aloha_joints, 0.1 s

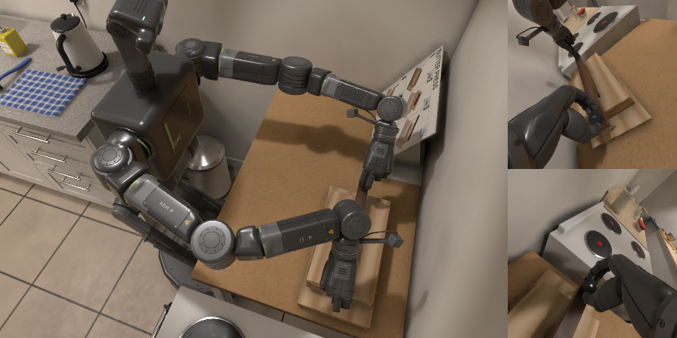R joints 85 21 -80 55 46 -108 110, 623 -281 146, 0 0 -100, 9 -100 0, 23, tips 16 28 124, 24 67 125, 6 66 124, -10 42 56, -22 42 51. L joints 86 10 -72 29 109 -82 -74, 625 78 147, 0 -3 -100, 0 100 -3, 23, tips 15 -28 124, 23 -67 125, 6 -66 125, -10 -43 56, -22 -41 51. Torso joints 318. Base. Camera 561 -573 1045, -25 53 -81, 94 34 -6
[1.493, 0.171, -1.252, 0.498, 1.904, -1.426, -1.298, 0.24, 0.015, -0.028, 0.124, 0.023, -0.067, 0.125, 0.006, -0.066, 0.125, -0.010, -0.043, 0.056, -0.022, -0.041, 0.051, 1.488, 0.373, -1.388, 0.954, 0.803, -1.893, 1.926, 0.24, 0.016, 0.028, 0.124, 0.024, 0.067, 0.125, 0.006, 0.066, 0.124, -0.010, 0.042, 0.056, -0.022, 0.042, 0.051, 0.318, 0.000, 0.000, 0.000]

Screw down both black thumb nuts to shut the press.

[1.502, 0.154, -1.264, 0.485, 1.891, -1.428, -1.289, 0.10, 0.015, -0.032, 0.123, 0.023, -0.065, 0.125, 0.006, -0.065, 0.125, -0.010, -0.042, 0.056, -0.022, -0.041, 0.051, 1.489, 0.376, -1.388, 0.955, 0.803, -1.890, 1.917, 0.10, 0.016, 0.031, 0.123, 0.023, 0.065, 0.125, 0.006, 0.065, 0.124, -0.010, 0.042, 0.056, -0.021, 0.042, 0.051, 0.318, 0.000, 0.000, 0.000]
